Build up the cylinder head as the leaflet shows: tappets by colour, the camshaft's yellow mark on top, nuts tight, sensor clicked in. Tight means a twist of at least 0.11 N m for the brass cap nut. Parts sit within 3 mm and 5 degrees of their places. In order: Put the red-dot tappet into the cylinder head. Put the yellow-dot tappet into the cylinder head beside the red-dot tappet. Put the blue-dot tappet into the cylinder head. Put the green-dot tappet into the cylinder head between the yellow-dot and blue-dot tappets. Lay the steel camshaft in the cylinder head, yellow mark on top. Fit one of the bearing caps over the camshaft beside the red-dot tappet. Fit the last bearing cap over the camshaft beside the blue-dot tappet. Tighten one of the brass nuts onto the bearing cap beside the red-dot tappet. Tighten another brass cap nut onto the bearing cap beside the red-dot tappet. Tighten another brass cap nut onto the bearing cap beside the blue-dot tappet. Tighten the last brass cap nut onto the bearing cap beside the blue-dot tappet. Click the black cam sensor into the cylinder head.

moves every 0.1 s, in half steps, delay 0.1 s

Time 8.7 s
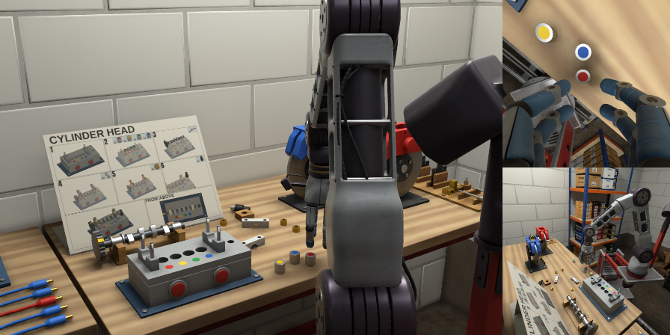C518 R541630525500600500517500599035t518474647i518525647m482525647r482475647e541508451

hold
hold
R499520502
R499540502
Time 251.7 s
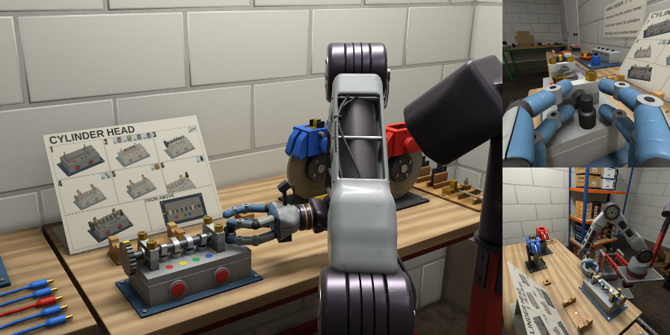C518 R492620520402503480480501598033t519475647i518524647m482525647r482475647e549534490

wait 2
R521494503
R544482508t500498500i500502500m500502500r500498500
R564454513t500495500i500506500m500505500r500495500
R566426514t500492500i500509500m500508500r500492500
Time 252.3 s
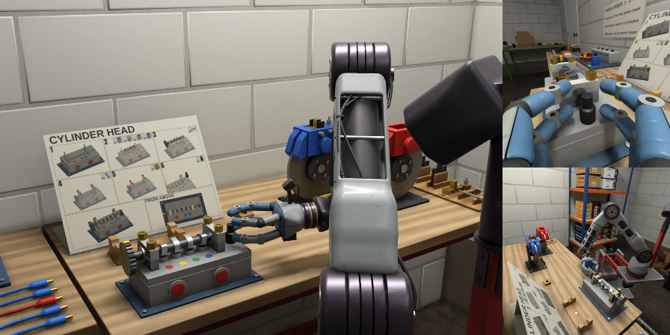C518 R497618522402503481481501598036t519474647i518525647m482526647r482474647e554532487

R556402510t500490500i500511500m500510500r500490500
R537396507t500492500m500509500r500491500
R522412505
R514438503
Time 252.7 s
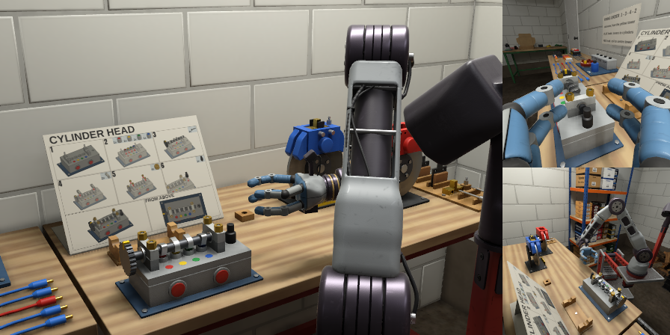C518 R508599523402504480480501598057t519463647i518536647m482536647r482464647e556522475

R508468502m500501500r500499500
hold
hold
hold
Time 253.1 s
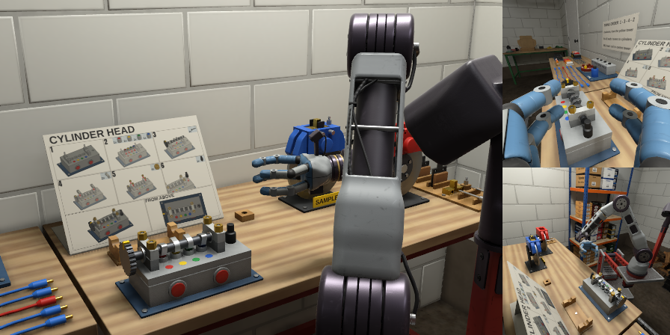C518 R509593524402504480480501598059t519462647i518537647m482538647r482462647e556521473

hold
hold
R500500500500502500500
hold
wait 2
